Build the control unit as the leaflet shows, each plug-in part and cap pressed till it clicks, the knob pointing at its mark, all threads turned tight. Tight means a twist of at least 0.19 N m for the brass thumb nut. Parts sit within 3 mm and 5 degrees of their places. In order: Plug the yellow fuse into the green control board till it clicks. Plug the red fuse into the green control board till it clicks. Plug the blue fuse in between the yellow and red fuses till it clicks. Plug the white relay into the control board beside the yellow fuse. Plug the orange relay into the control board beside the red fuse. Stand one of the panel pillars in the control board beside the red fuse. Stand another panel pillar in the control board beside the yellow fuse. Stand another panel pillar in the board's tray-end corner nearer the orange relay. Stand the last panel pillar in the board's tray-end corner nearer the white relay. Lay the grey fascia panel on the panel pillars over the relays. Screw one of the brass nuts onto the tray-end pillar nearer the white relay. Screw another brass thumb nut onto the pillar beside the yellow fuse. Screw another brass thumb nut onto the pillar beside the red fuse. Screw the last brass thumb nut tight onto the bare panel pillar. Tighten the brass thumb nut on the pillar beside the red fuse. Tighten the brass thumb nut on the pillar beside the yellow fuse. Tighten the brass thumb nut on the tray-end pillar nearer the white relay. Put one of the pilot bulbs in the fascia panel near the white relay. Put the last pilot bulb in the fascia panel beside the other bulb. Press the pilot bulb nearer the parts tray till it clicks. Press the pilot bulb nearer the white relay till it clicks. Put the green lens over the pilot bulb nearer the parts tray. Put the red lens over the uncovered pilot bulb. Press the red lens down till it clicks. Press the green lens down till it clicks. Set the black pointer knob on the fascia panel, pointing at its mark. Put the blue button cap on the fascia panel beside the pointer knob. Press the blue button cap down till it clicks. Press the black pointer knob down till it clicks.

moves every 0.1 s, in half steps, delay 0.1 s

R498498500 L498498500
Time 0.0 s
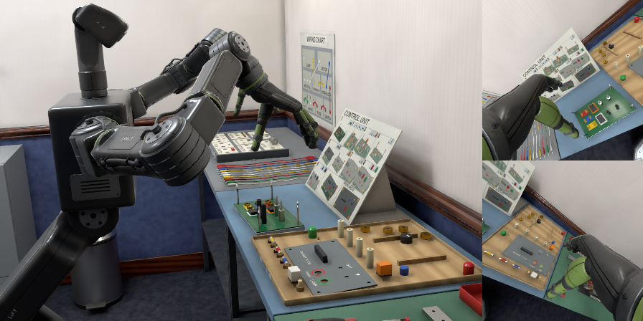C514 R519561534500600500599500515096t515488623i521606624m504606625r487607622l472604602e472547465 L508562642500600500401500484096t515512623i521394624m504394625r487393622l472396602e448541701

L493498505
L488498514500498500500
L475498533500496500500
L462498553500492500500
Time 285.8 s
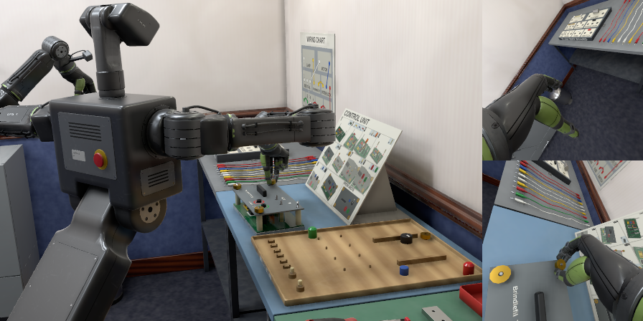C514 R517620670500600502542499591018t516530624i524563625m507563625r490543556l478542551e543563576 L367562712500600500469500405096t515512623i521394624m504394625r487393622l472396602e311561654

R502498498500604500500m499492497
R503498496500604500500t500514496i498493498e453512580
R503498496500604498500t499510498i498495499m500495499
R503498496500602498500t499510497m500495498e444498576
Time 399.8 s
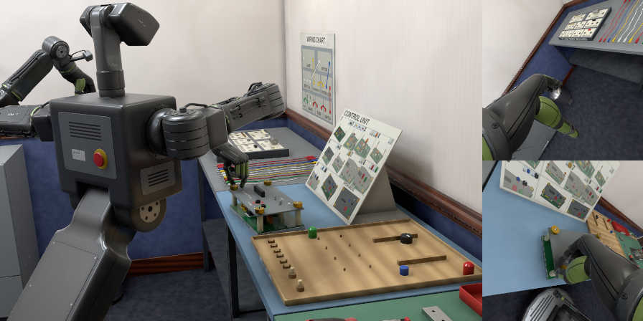C514 R491621663499600503595502470005t516532625i515561626m506543574r490540566l478539559e514552614 L367562712500600499469499405096t515512623i521394624m504394625r487393622l472396602e311561654

Rt493500499
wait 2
Rt493499499i500502499
Rt493487499i500511499
Rt492485499
Rt493485499
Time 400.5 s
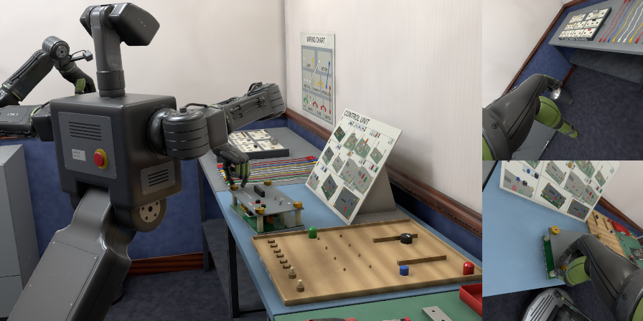C514 R491621663499600503595502470013t514527624i516566625m506544574r490540566l479539559e514552614 L367562712500600499469500405096t515512623i521394624m504394625r487393622l472396602e311561654

Rt499494500
Rt505501501
R500498500t506504501
R500492500
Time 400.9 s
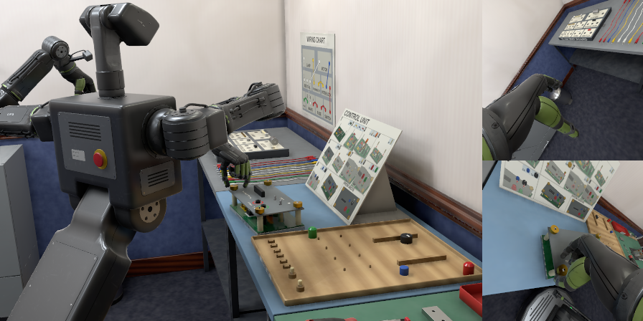C514 R490621663499600502595502470025t512518624i516572625m506544574r490540566l479539559e514552614 L367562712500600500469500405096t515512623i521394624m504394625r487393622l472396602e311561654

R500482498e496478499
R501474496t501501500e494472501
R500474498e494470499
R500480498e494478501
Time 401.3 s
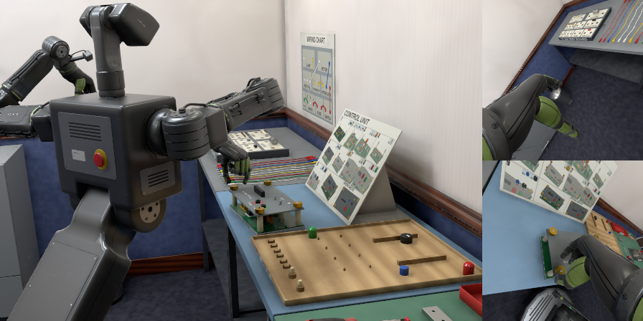C514 R490617663499600502596502470022t515521624i516572625m506544574r490540566l479539559e514549614 L367562712500600500469500405096t515512623i521394624m504394625r487393622l472396602e311561654

hold
hold
hold
R502486498
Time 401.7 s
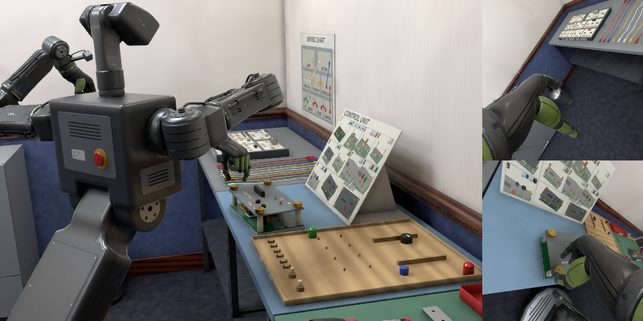C514 R490616663499600502596502471022t515521624i516572625m506544574r490540566l479539559e513546614 L367562712500600500469500405096t515512623i521394624m504394625r487393622l472396602e311561654

R503474496500498500500t500501500i499501500e496476497
R504478488500486500500t500506499i500496499m500500499r500500499e503470490
R505490481500472500500t500501500i500501500m501500500r501500500
R505498479500464500500t501507499i501494499m500500499r500500499l500500499
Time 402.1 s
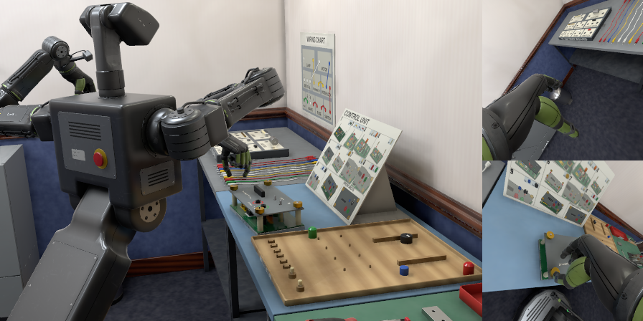C514 R491612662499600502597502477019t515524624i515571625m506544574r490540566l479539559e514542613 L367562712500600499469499405096t515512623i521394624m504394625r487393622l472396602e311561654

R507498479502460500500t500498501i500501501m500500501r500500501l500500501
R506500477500460500500
R506500477500462500500i499503501l500500501
R505500479500462498500t500498500
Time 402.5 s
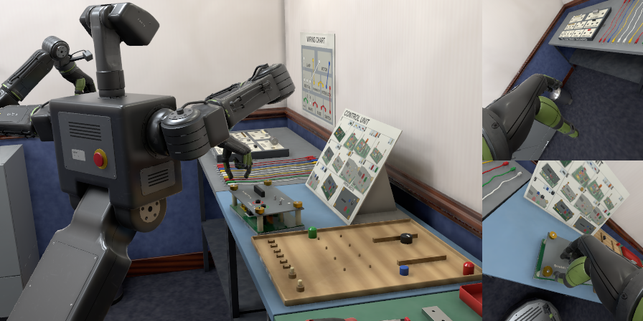C514 R492612657499600502600501507019t515523625i516571625m506543574r490540567l479539560e520539607 L367562712500600500469500405096t515512623i521394624m504394625r487393622l472396602e311561654

R505500479500462498500r500500499e523484471
R506500477500464500500e523486469
R508500477500464500500e525492467
R508500477500462500500e528492464
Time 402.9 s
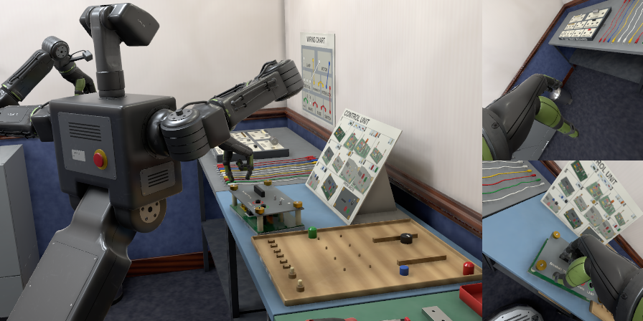C514 R493613653499600502594500534021t515522625i515572626m506543575r490540566l479539560e525536600 L367562712500600499469500405096t515512623i521394624m504394625r487393622l472396602e311561654

R508500477500462500500e526492461
R505500479500462500500e526494461
R505500479500462500500e527494458
R505500479500462500500
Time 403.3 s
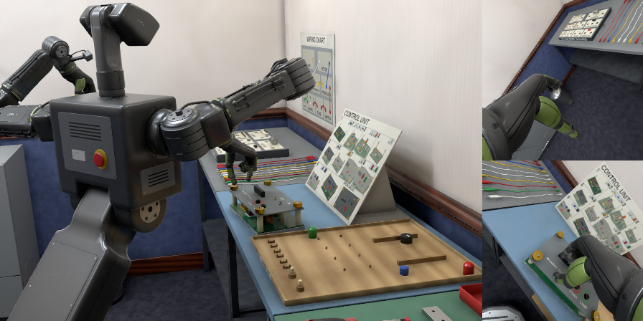C514 R494613649499600502582499557021t515522625i515572626m506543575r490540566l479539560e531535592 L367562712500600500469500405096t515512623i521394624m504394625r487393622l472396602e311561654

R508502477500462500500
R508500477500462500500
R507500479500462500500
R505500479500462500500
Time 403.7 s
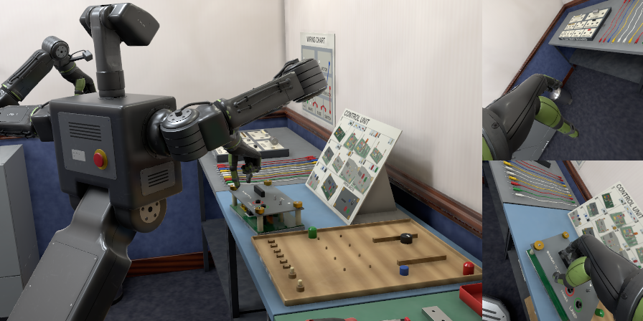C514 R495613644500600502560499580021t515522625i515572626m506543575r490540566l479539560e537535581 L367562712500600500469500405096t515512623i521394624m504394625r487393622l472396602e311561654

R505500479500462500500e518498448
R506502477500462500500e516498446
R507500479500462500500e517502444
R507500479500462500500e515504444
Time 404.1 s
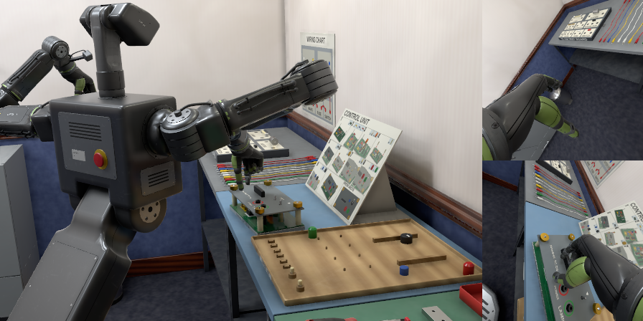C514 R496614639500600502535499594021t515522625i515572626m506543575r490540566l479539560e541535570 L367562712500600500469500405096t515512623i521394624m504394625r487393622l472396602e311561654

R508500477500462500500e510504445
R506502477500462500500e513516443
R505500479500462502500e510520447
R505502479500462502500e510524447
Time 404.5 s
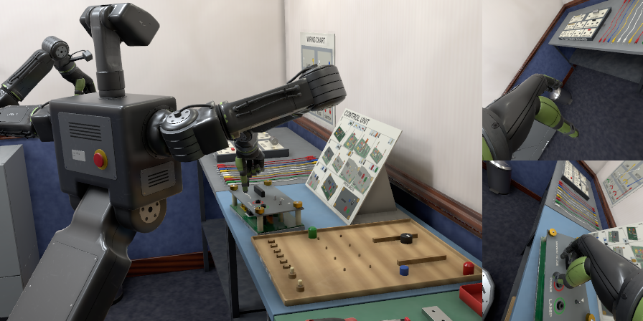C514 R498614635500600502507498600021t515522625i515572626m506543575r490540566l479539560e544537558 L367562712500600500469500405096t515512623i521394624m504394625r487393622l472396602e311561654

R507500479500462500500e507528451
R507502479500462500500e505522456
R505502479500462500500e504518460
R505500479500460500500e501518466
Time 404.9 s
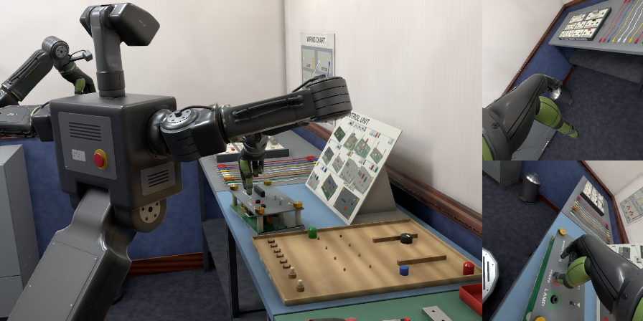C514 R499614631499600502479498598021t515522625i515572626m506543575r490540566l479539560e545542547 L367562712500600500469500405096t515512623i521394624m504394625r487393622l472396602e311561654

R506500477500460500500
R508502477500460500500
R507500479500460500500
R505500479500460500500
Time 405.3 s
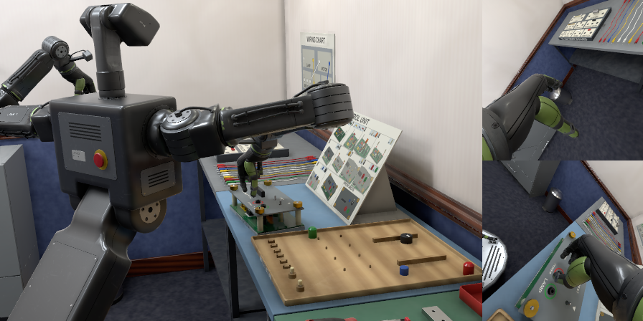C514 R500615626500600502452498588021t515522625i515572626m506543575r490540566l479539560e545545541 L367562712500600500469500405096t515512623i521394624m504394625r487393622l472396602e311561654

R505500479500460500500
R506502477500460500500
R506500477500462500500
R507500479500462500500
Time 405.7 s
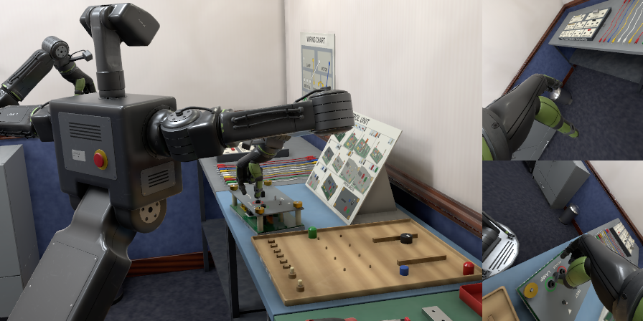C514 R501615622500600502429499570021t515522625i515572626m506543575r490540566l479539560e545548538 L367562712500600500469500405096t515512623i521394624m504394625r487393622l472396602e311561654

R507500479500460500500
R507502479500460500500e501500508
R507502479500462500500e500498510
R505500479500462500500
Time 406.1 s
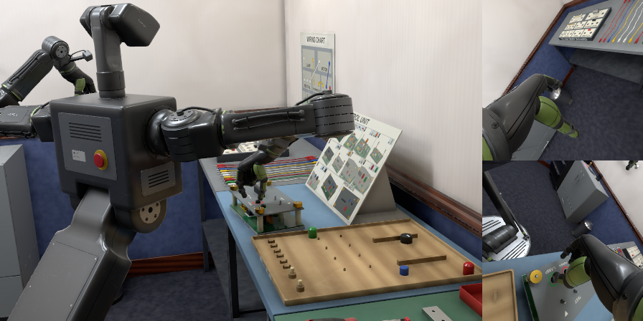C514 R503615617500600502412499547021t515522625i515572626m506543575r490540566l479539560e546550538 L367562712500600500469500405096t515512623i521394624m504394625r487393622l472396602e311561654

R505500479500460500500
R507500479500460500500
R507500479500462500500
R507500479500462500500
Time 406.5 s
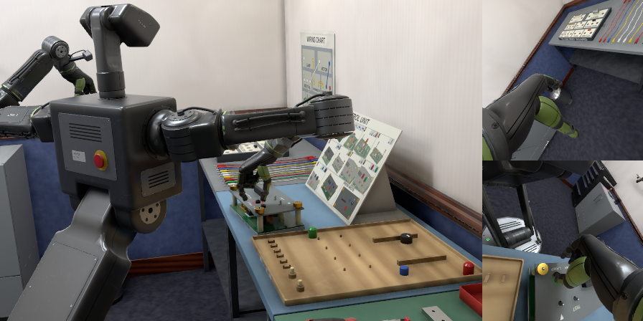C514 R504615613500600502402499520021t515522625i515572626m506543575r490540566l479539560e546551540 L367562712500600500469500405096t515512623i521394624m504394625r487393622l472396602e311561654

R507500479500462500500
R505500479500462498500
R505500481500462498500e501494520
R507502479498462500500e501490522
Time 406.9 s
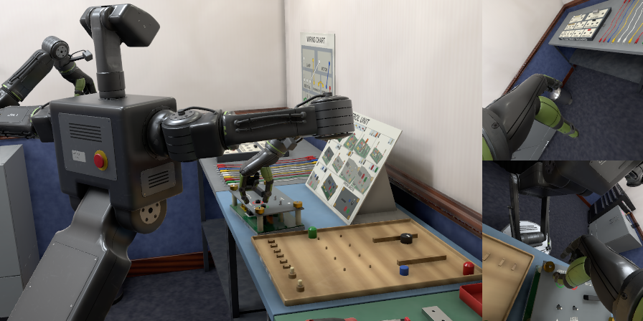C514 R505616609500600502400500495021t515522625i515572626m506543575r490540566l479539560e547551543 L367562712500600500469500405096t515512623i521394624m504394625r487393622l472396602e311561654

R507502479498464500500e502498516
R505506483500472500500e500500514
R504510488500480500500e500500512
Re501506506
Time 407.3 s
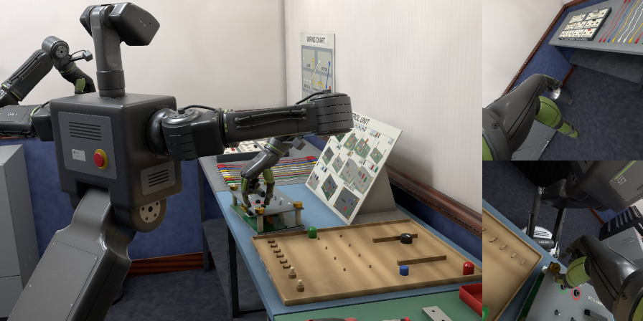C514 R506617605500600502405501468021t515522625i515572626m506543575r490540566l479539560e547550546 L367562712500600500469500405096t515512623i521394624m504394625r487393622l472396602e311561654

hold
R502500498500500500500
hold
hold
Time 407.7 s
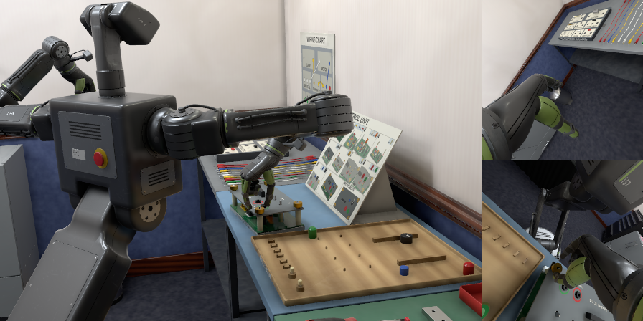C514 R506618604500600501406501465021t515522625i515572626m506543575r490540566l479539560e547551547 L367562712500600500469500405096t515512623i521394624m504394625r487393622l472396602e311560654

R502506500
R504514503
R506518503
R506514503
R504508501
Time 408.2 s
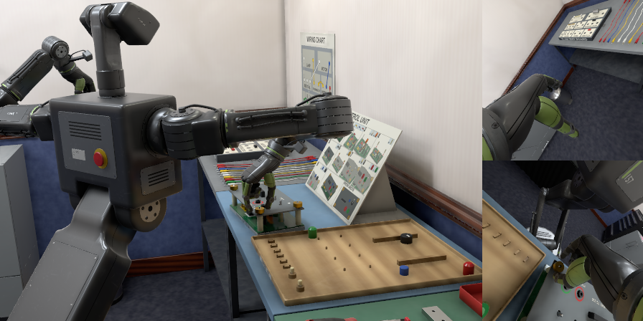C514 R507620605500600501406501465021t515522625i515572626m506543575r490540566l479539560e547552548 L367562712500600500469500405096t515512623i521394624m504394625r487393622l472396602e311560654

hold
hold
Rt500507500i500494500
Rt500503500i500497500
Rt501508498i501492498m500500498r500500499l500500498
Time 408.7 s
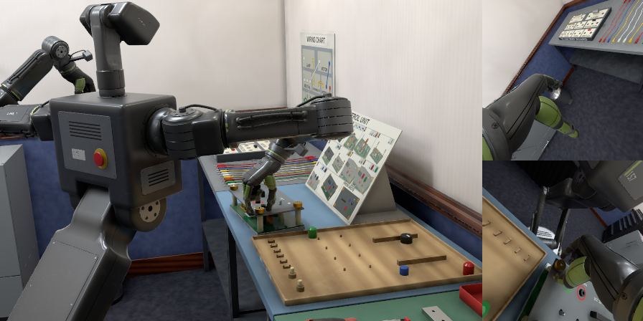C514 R507621605500600501406501465019t515523625i515571626m506543575r490540566l479539560e547553548 L367562712500600500469500405096t515512623i521394624m504394625r487393622l472396602e311560654

Rt501514496i502486496m500500497r500500497l501500497
Rt501517495i502483495m500500497
Rm500500497r500500497l501501497
Rm500500497r500500497
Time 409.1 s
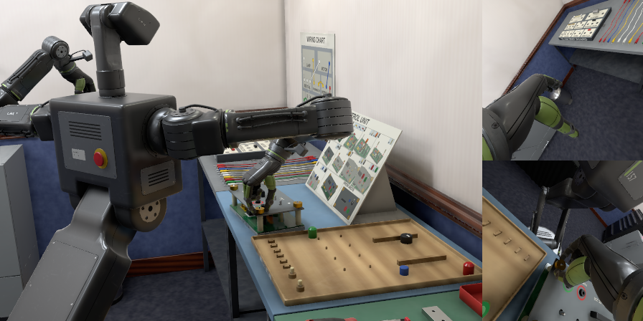C514 R507622605500600501406501465010t516529623i516564624m506544572r490540563l479539557e547553548 L367562712500600500469500405096t515512623i521394624m504394625r487393622l472396602e311560654

R500498500500512502500m500500497l501500498
R500498500500524502500m500500497r500500497l500500498
R500500500500530500500m500500497l500500498
R500500500500532500500e498496471
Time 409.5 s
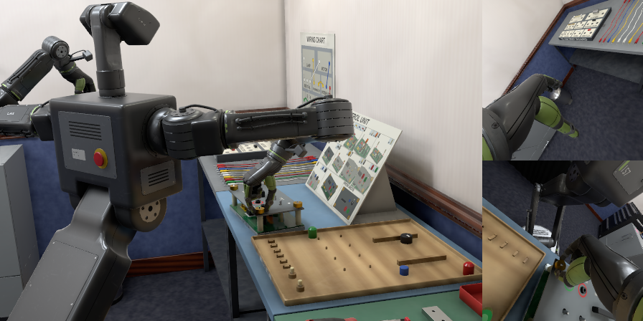C514 R507621605499600501403500476010t515529623i515564624m507544568r490540560l479540554e547553546 L367562712500600500469500405096t515512623i521394624m504394625r487393622l472396602e311560654

R500498500500532500500t502509498i501492498m500500497r500501497l500501498 Le503502505
R500498500500530500500t503505499i501496499m500500497
R500500498500518500500
Ri500496499m500501499r500501499l500501499
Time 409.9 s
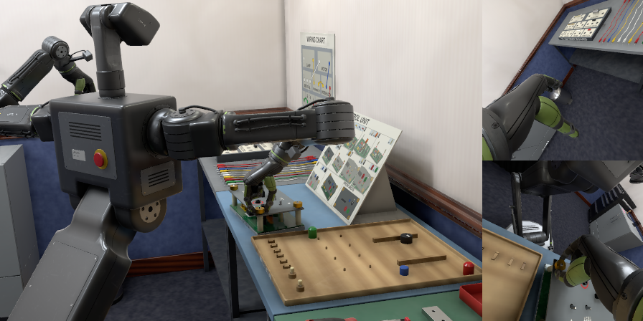C514 R507621605500600501400500498010t514529624i516564624m507544564r490541557l479541552e546553540 L367562712500600500469500405096t515512623i521394624m504394625r487393622l472396602e311561654

Rt503506499r499502499
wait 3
R502500500
hold
hold
R500502500500508500500t503508498i501493498r500500501
R500502500500514500500t504516496i502486496m500500501l501500501
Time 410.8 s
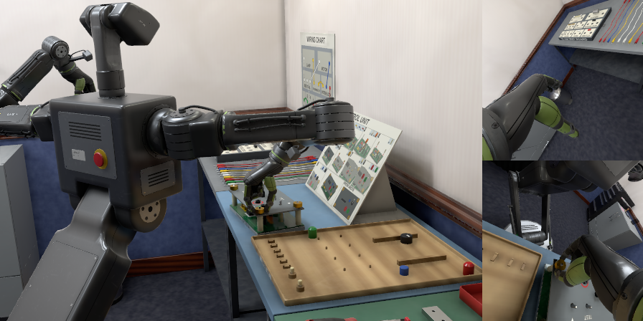C514 R507621605500600501400500499010t514529624i515565624m507545564r490543556l478542551e546554539 L367562712500600500469500405096t515512623i521394624m504394625r487393622l472396602e311561654

R500500498500516500500t505524492i504478492
R500500498500518500500t505529488i505474489m500500499l501500500
R500500498500518500500t506533485i505469486r500500499l500500499
R500500498502516500500t507537482i507466483
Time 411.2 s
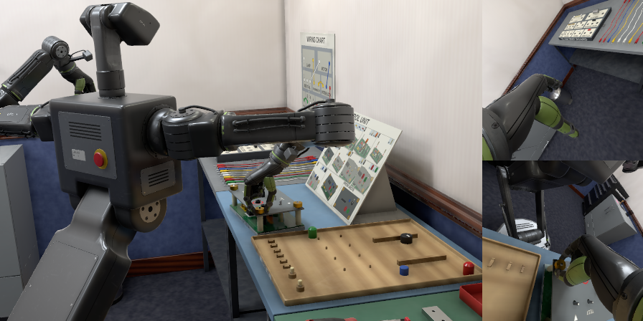C514 R507622605500600501400500510008t514530624i515563624m507545564r490543557l479542552e546554536 L367562712500600500469500405096t515512623i521394624m504394625r487393622l472396602e311561654

R500500500502516500500t508541478i508462479
R500500500500516500500t510544475i509459475
R500500500500516500500r500501499e496496485
R500500500500518500500t511543475 Le500498500
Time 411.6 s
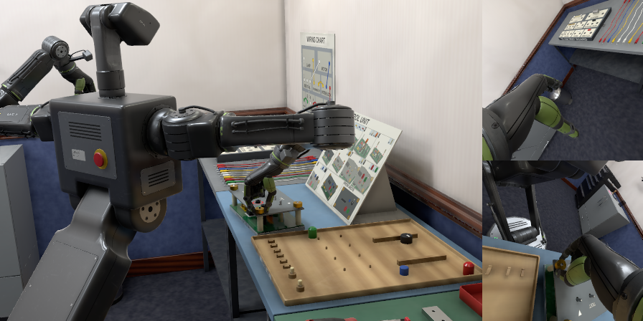C514 R507622605500600501402500522007t512531623i516563624m507545563r490543556l478542551e545555532 L367562712500600500469500405096t515512623i521394624m504394625r487393622l472396602e311561654

R500500500500518500500t510542476i508460477
R500500500500516500500t510540478i508462479
Rt510539479i508463480
Rt510538480i507464481
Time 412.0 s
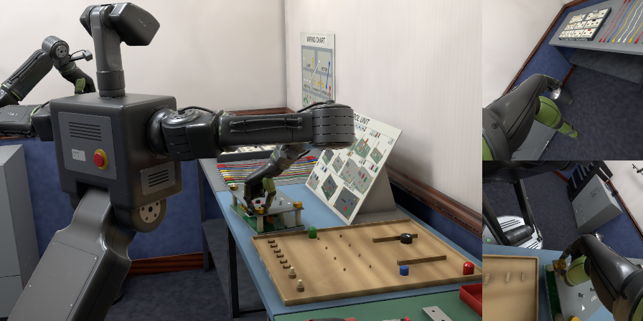C514 R507621605500600501406499534007t513532623i516563624m507545563r490543556l478542551e544554529 L367562712500600500469500405096t515512623i521394624m504394625r487393622l472396602e311561654

Rt510537481i507465482
R500500500i507466483
R500500500500502500500t509536482
R500500500500508500500i507467484
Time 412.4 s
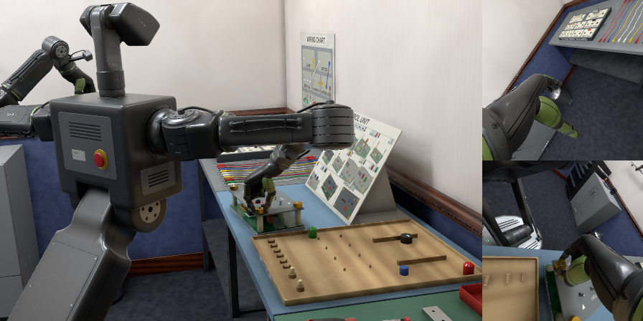C514 R507621605500600501406500534008t514531623i516563624m507545563r490543556l478542551e544554529 L367562712500600500469500405096t515512623i521394624m504394625r487393622l472396602e311561654

R500500500500514500500
R500500500500516500500t509535483
R500500500500518500500i507468484
R500500500500518500500
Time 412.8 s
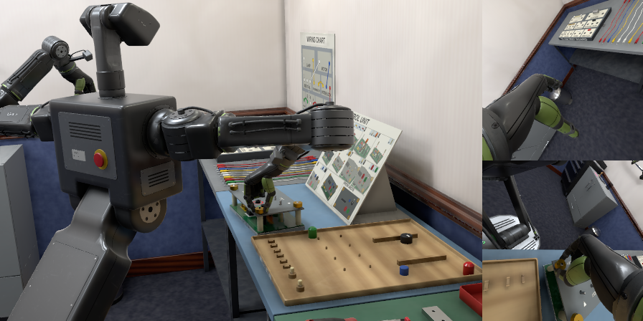C514 R507621605500600501409500542008t514531623i515563624m507544563r490543556l478542551e544554527 L367562712500600500469500405096t515512623i521394624m504394625r487393622l472396602e311561654

R500500500500516500500i506469485
R500500500500516500500
R500500500500518500500
R500502500500518500500i506467484
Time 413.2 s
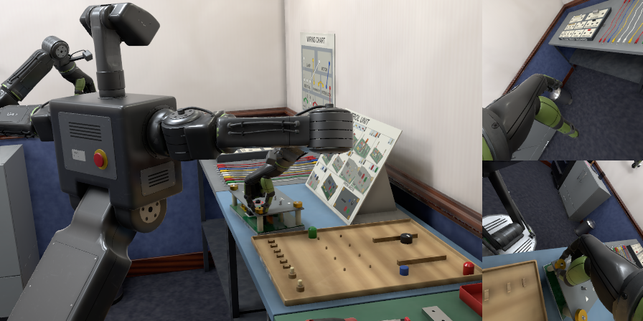C514 R507621605500600501415499552008t514531623i516563624m507544563r490543556l478542551e543555524 L367562712500600500469500405096t515512623i521394624m504394625r487393622l472396602e311561654

R498502500500516500500t510537482i506466483
R500500500500516500500
R500500500500516500500
R500502500500512500500t511536482i506468484
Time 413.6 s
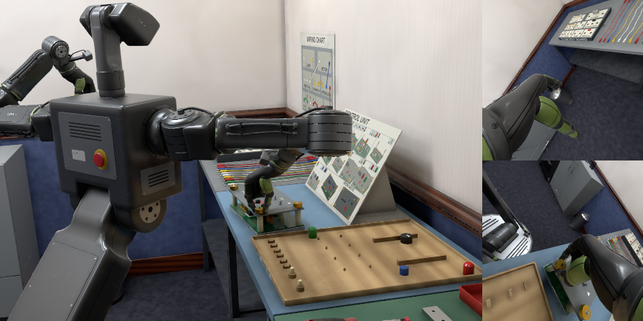C514 R507621605500600501422499562008t513531623i516563624m507544563r490543556l478542551e542555521 L367562712500600500469500405096t515512623i521394624m504394625r487393622l472396602e311561654

hold
hold
R500500500500506500500t513536483i506469485
R500500500500514500500
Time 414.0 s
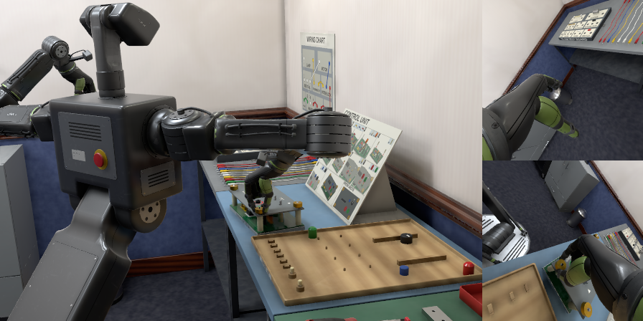C514 R507621605500600501425499566008t512531623i516563624m507544563r490543556l478542551e541556520 L367562712500600500469500405096t515512623i521394624m504394625r487393622l472396602e311561654

R500502500500516500500
R502502500500516500500
R502502500500518500500t513535483i506470486
R500502500500518500500
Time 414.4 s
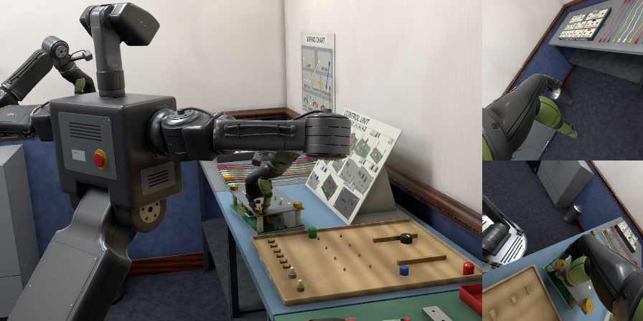C514 R507621605500600502432499573008t513531623i515563624m507544563r490543556l478542551e540556518 L367562712500600500469500405096t515512623i521394624m504394625r487393622l472396602e311561654

R500500500500518500500
R502500500500516502500
R502502500500510500500
Rt514536482
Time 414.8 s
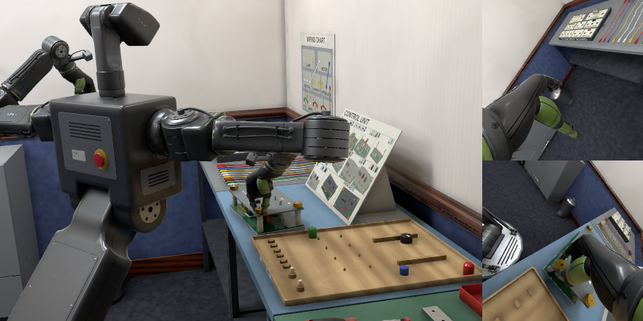C514 R507621605499600502441498581008t513531623i516563624m507544563r490543556l478542551e539557515 L367562712500600500469500405096t515512623i521394624m504394625r487393622l472396602e311561654

hold
hold
R500502500500506500500
R500502500500512500500
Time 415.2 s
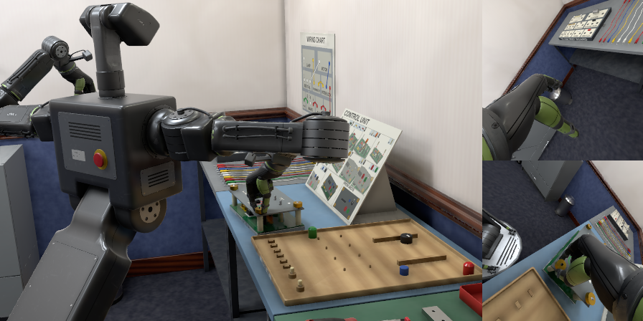C514 R507621605500600502442499581008t513531623i516563624m507544563r490543556l478542551e539557515 L367562712500600500469500405096t515512623i521394624m504394625r487393622l472396602e311561654

R502502500500514502500
R502502500500512502500
R500502500498508500500
hold
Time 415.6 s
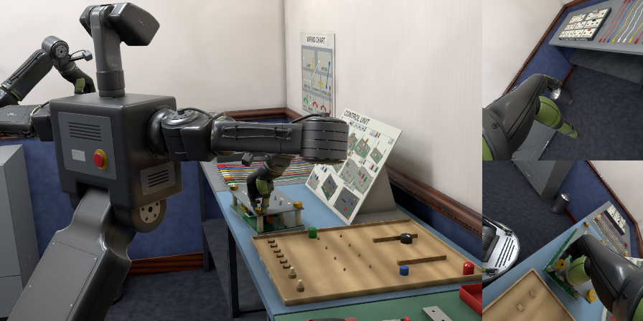C514 R507621605499600502448498586008t513531623i516563624m507544563r490543556l478542551e538557514 L367562712500600500469500405096t515512623i521394624m504394625r487393622l472396602e311561654

R502502500500502500500
Rt515537482
hold
hold
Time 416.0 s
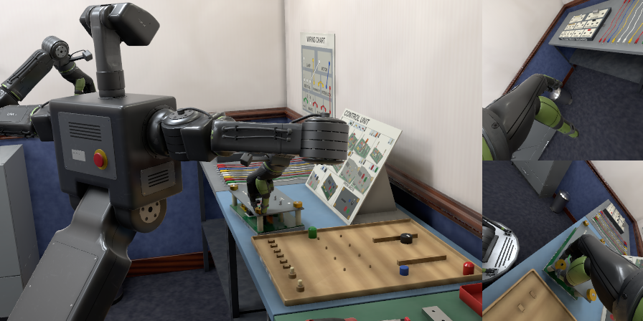C514 R507621605500600502449498586008t513531623i516563624m507544563r490543556l478542551e538557514 L367562712500600500469500405096t515512623i521394624m504394625r487393622l472396602e311561654

R500502500500492500500
R500502500500484500500t513529488i504476490
R500502500500488500500t504510498i501492498
Rt499499500i500501500
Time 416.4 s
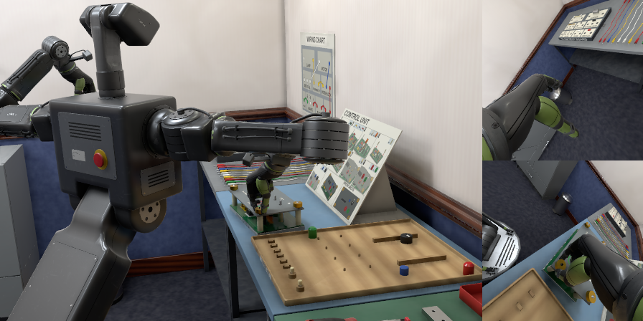C514 R507621605500600502444498583008t514530624i516563624m507544563r490543556l478542551e539557515 L367562712500600500469500405096t515512623i521394624m504394625r487393622l472396602e311561654

Rt498497500i499503500
Rt500496499i500505500
Rt502492500i499510501m500499505r500498504l501498502
Ri499512501m500498507r500499503l501498506
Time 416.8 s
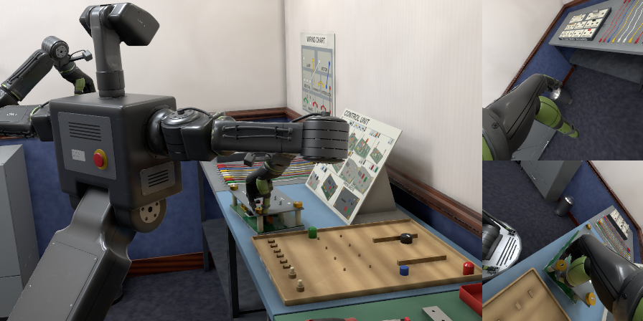C514 R507621605500600502443498582013t512527624i516565624m507544563r490543556l478542551e539557515 L366562712500600500469500405096t515512623i521394624m504394625r487393622l472396602e311561654

Rt502496501i499513501m500498507r500498507l500499504
Ri499511501m499500506r500500504l500499503
Rt501501501i499509501m499501505r500500504l500500502
Rt500501500r500500502
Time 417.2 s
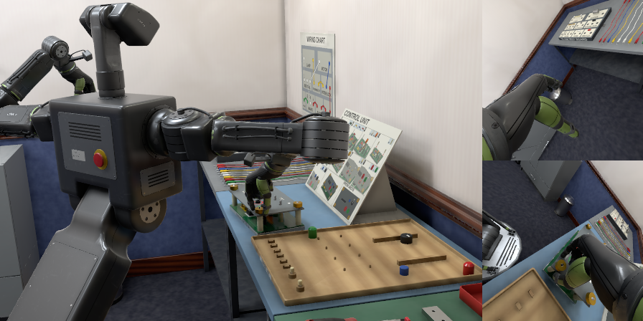C514 R507621605500600502443498582023t515521624i515575625m507542571r490541562l478540556e539557515 L367562712500600500469500405096t515512623i521394624m504394625r487393622l472396602e311561654

Rt500501500r500500502l500500502
hold
R504500501i499502500r500500502l501500502
R504490501498500500500r500499501
R502476498i499500500r500499501
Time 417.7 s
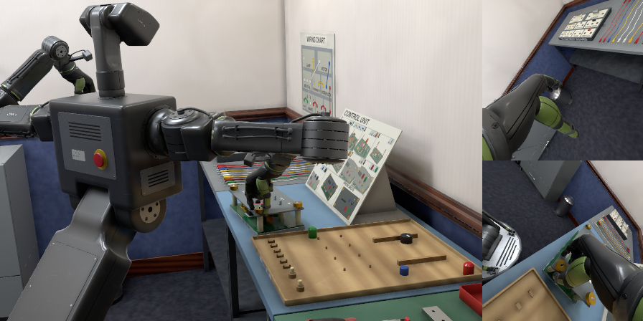C514 R507621605499600502443498582025t515522625i515579625m506543574r490541565l478539558e539557515 L367562712500600500469500405096t515512623i521394624m504394625r487393622l472396602e311561654

R503456490500498500500i500494500
R508444477500494500500t500505500i501494500
R512456447500486500500i501487500
R518478420500478500500i500489500
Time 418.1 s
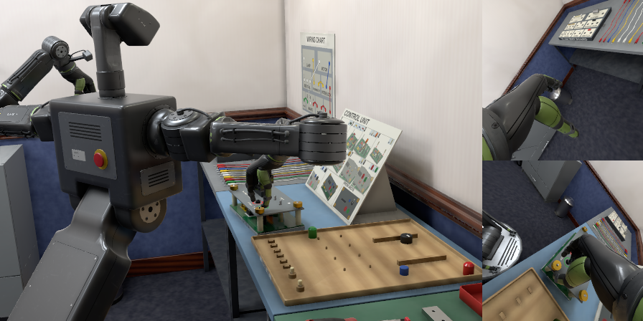C514 R508613603500600502441499581022t515522625i514576626m506543574r490540566l479539559e537557511 L367562712500600500469500405096t515512623i521394624m504394625r487393622l472396602e311561654

R523492404500476500500t500504500i500494500
R525498401498474502500t500504499i500495499e436540428
R525504401498474502500t501516495i502485495m500500498r500500498l500500498e436544442
R525506403498474502500t501505499i501493499m501500500r500499500l500499500e435540446
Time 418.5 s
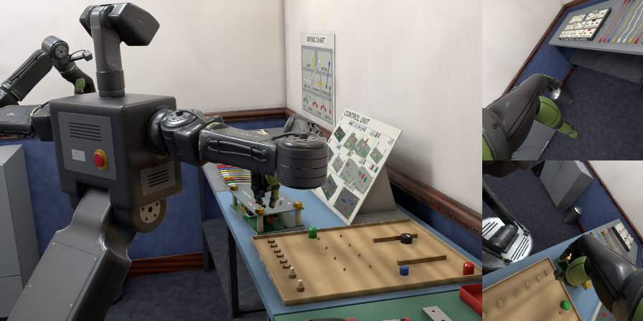C514 R512610584500600502429499570012t515528624i515567626m506543574r490540566l479539559e524564494 L367562712500600500469500405096t515512623i521394624m504394625r487393622l472396602e311561654

R525508403498474500500t501511497i502488497m500500498r500500498l500500498e440530458
R527512403498474500500t499493502i499507502m500500501r500500501l500500501e441522461
R527516403498474502500t499492502i498508502m500500501e446518468
R525518403498476502500e449516474
